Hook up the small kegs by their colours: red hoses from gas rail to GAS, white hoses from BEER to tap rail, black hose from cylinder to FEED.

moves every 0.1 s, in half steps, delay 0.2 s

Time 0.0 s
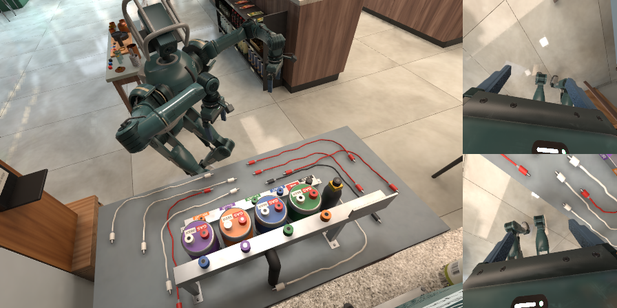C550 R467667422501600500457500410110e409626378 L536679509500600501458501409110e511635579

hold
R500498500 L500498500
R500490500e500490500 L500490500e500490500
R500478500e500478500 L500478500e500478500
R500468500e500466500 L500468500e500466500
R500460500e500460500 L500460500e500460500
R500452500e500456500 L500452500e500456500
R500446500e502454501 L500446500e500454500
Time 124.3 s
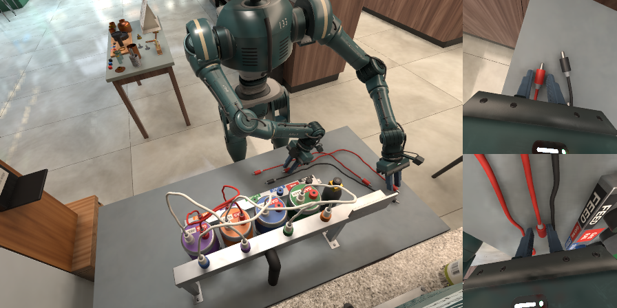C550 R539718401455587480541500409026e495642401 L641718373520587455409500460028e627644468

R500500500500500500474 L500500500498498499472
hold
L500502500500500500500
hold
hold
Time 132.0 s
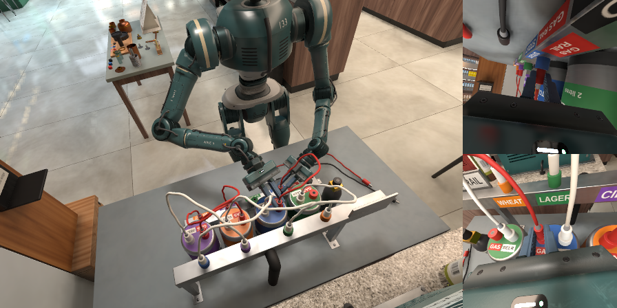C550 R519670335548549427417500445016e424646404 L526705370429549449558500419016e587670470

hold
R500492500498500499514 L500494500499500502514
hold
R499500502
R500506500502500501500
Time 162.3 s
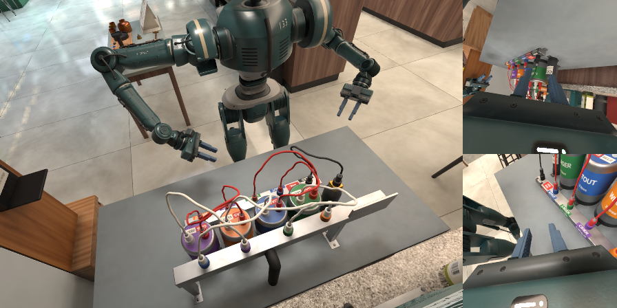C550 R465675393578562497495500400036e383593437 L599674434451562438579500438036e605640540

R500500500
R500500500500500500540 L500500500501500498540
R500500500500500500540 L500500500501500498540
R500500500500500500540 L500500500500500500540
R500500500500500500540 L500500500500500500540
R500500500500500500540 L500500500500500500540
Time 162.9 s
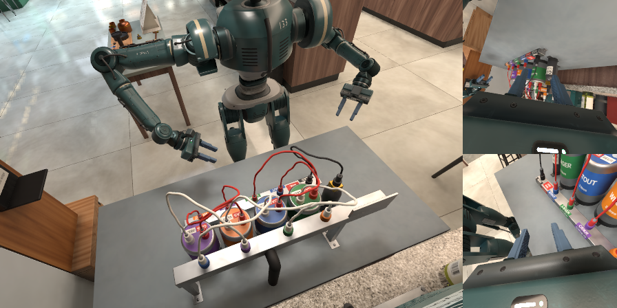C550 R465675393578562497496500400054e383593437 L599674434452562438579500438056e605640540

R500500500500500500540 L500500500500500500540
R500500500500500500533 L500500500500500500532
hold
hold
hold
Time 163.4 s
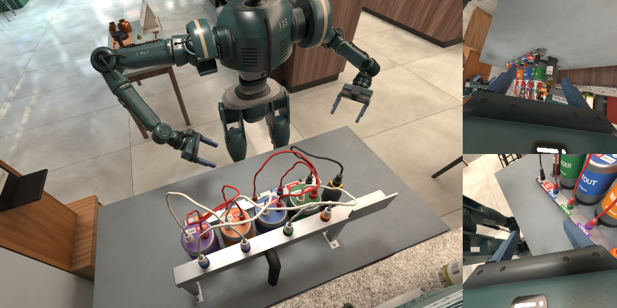C550 R465675393578562497496500400095e383593437 L599674434452562438579500438096e605640540

hold
hold
R519484491500500500485
R543464482500500500470
R570446472
R586434468500500500469
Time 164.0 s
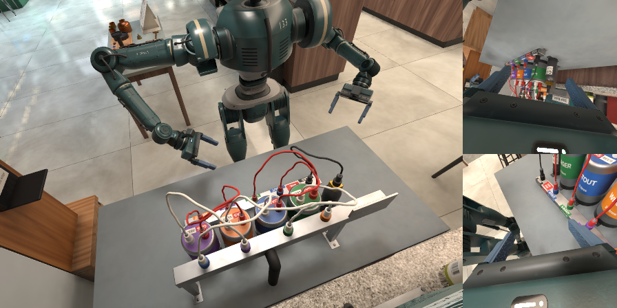C550 R467673392578562497496500400105e383593437 L599674434452562438579500438110e605640540

R595424465
R599422466500502500472
R601424467
R602426469500502500476
R601434471499510496500e547520416
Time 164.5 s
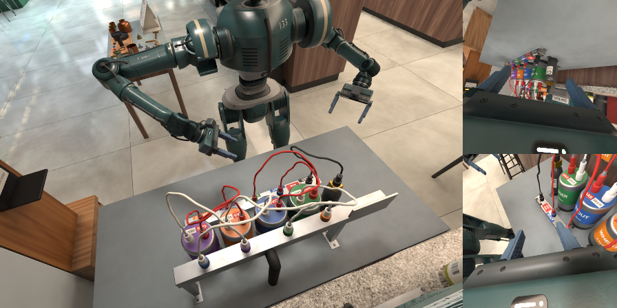C550 R492654383578562497496500400055e388601421 L599674434452562438579500438110e605640540

R601446473499520489500
R578474478499530489500
R550502482499536489500
R533516483497540489500e524542483
R526528477497542489500e528570490
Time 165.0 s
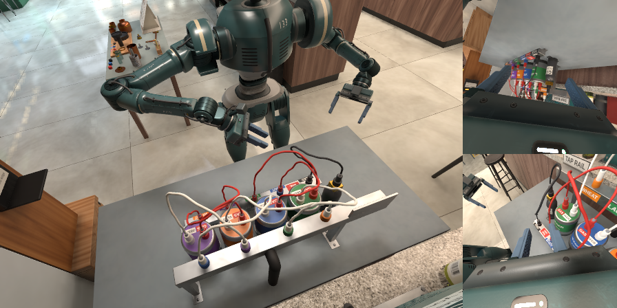C550 R514641377580558487484499401036e398605405 L599674434452562438579500438110e605640540

R523542465495546488500e532594498
R520552456493548487500
R522560442491554489500
R530566426489560488500
R537566415489556488500
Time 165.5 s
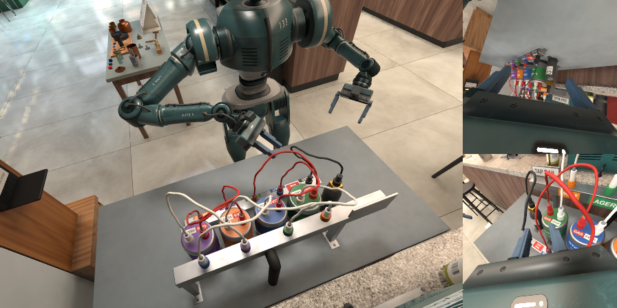C550 R522651368573548451445500417036e410629403 L599674434452562438579500438110e605640540

R544560415490542491500e593584504
R541546429493524496500e573548496
R533532448e547522492
R517516472498502499500e521508492
R506506489e508500496
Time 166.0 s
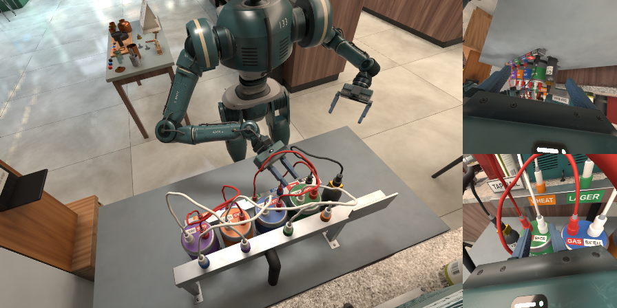C550 R533665349554538425419501442036e430649403 L599674434452562438579500438110e605640540

Re500498500
hold
R501502498499500502494
R508506488
R516510476
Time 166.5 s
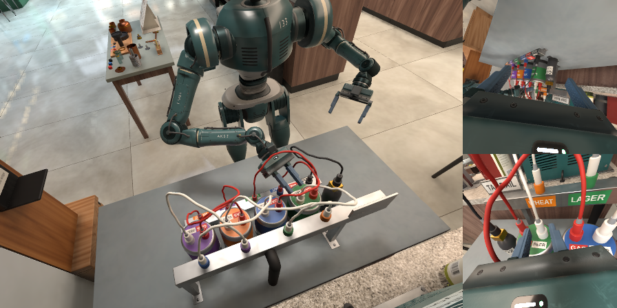C550 R534667346554537425419500442035e431649403 L599674434452562438579500438110e605640540

R520514471
R519512474
R511508485
hold
hold
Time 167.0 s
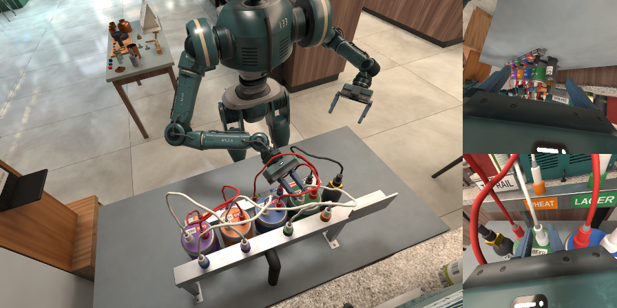C550 R538669340554537424419500442030e436649401 L599674434452562438579500438110e605640540

R500500500500500500470
R500500500
hold
hold
hold
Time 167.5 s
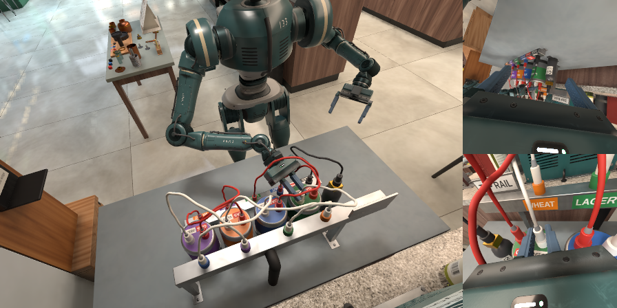C550 R538670340554537425419500442017e436649401 L599674434452562438579500438110e605640540

hold
R498506499502500501500
R496514501
R496520501503500503500
R496528501507500504500
R493534502508502507500
R493540502508502507500
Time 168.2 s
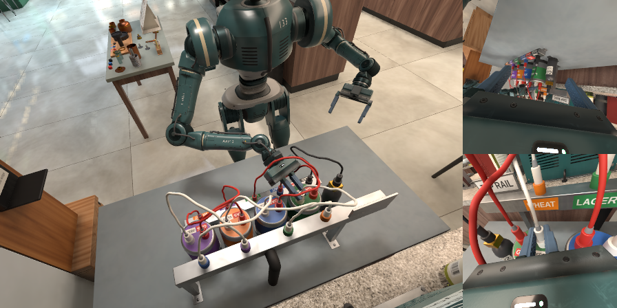C550 R538670340554537425419500441016e436649401 L599674434452562438579499438110e605640540

R491548503510502507500
R491552503512502508500
R489556503515502511500
R489558503519502512500
R489558503518502510500
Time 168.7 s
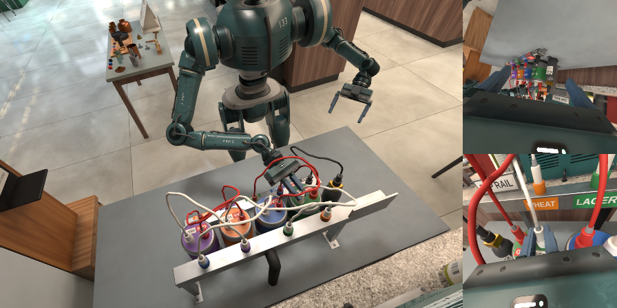C550 R538670340554537425419500442016e436650401 L599674434452562438579499438110e605640540

R489558503513502504500
R489558503509502505500
R488558505506504506500
R491558503509504511500
R491558503514502515500
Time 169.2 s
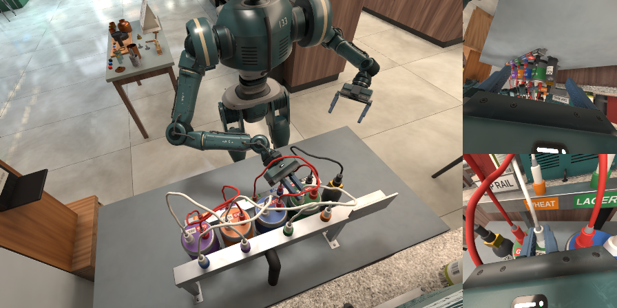C550 R538670340555536424419500441016e436650402 L599674434452562438579499438110e605640540

R491558503517502514500
R489558503518502510500
Re499496496
R489558503514502509500
hold
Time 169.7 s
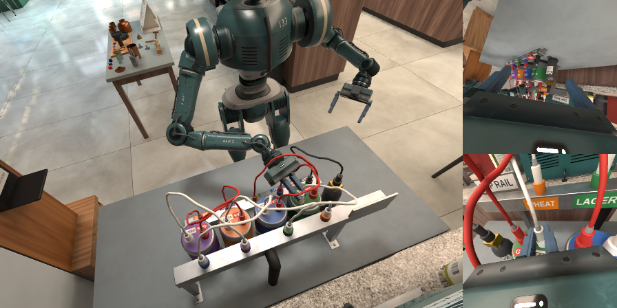C550 R538670340554537425419500441016e436650401 L599674434452562438579499438110e605640540

hold
R493542502511502506500
R496526501505502504500
R498510499502502501500
R501498498501500498500
R501494498
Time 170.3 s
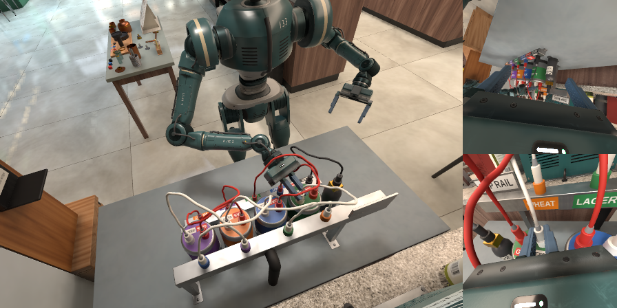C550 R538670340554537425419500442016e436650401 L599674434452562438579500438110e605640540

hold
hold
R501494498498500499514
hold
hold
hold
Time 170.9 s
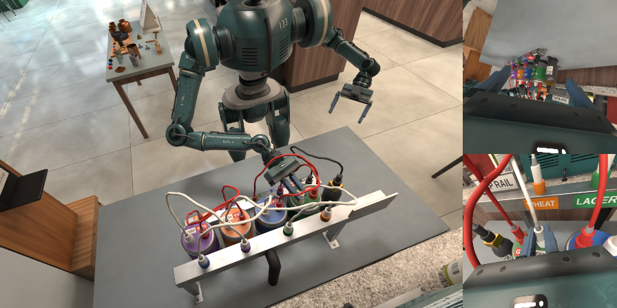C550 R538669340554537424419500442023e436649401 L599674434452562438579500438110e605640540

hold
hold
R488494519
R474484536e468494509
R464476547e457490511
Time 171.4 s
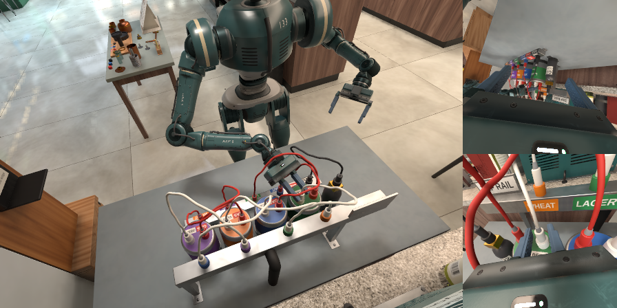C550 R537669341554537425419500441030e435650401 L599674434452562438579500438110e605640540

R460474553e455490515
R456472560e452490520
R449470563e446486525
R433472561e428472530
R415480551500496500500
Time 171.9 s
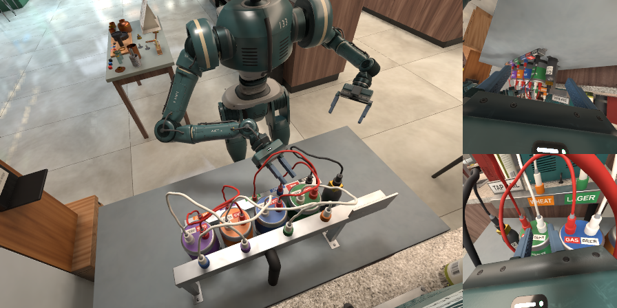C550 R526661356554537425419500441030e422647406 L599674434452562438579500438110e605640540

R396496537505488504500
R384510528510478507518
R380518523515474513500
R380524523520474517528
R379528525519474519500
